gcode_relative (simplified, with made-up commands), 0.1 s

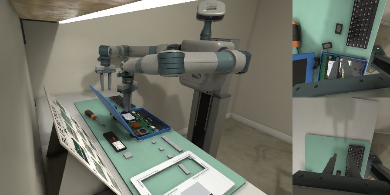R 547 -390 102, 0 0 -100, -100 2 0, 38. L 514 -129 44, 0 0 -100, -94 -33 0, 13. Base. Camera 955 699 462, -54 -77 -34, -83 55 6

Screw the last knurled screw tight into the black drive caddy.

T2 G91 G1 X-0.5 Y0.3 Z-0.2 A-0.1 B-0.2 C12.2 S22.6
